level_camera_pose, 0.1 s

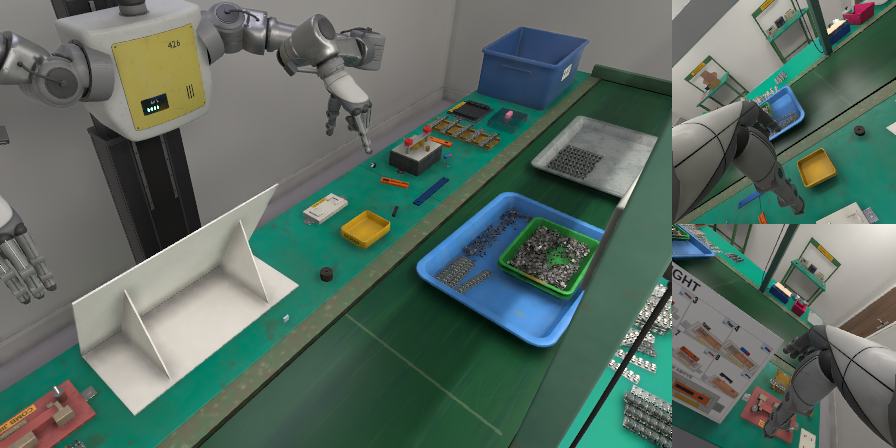R -473 503 523, 0 100 0, 76 0 -65, 104, tips 9 -10 133, 25 112 135, 7 113 135, -11 113 131. L 28 527 971, 0 100 0, -76 0 65, 73, tips 9 10 133, 16 -112 134, 6 -47 81, -11 -43 72. Base. Camera 1552, 0 62 78, 100 0 0
R382626381500600500576500435104t500500500i500500500m500500500r500500500 L507632493500600500424500565073t500500500i500500500m500500500r500500500 B500500500

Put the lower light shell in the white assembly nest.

L508634495501600501419500559064t502492501i500510501m500500499
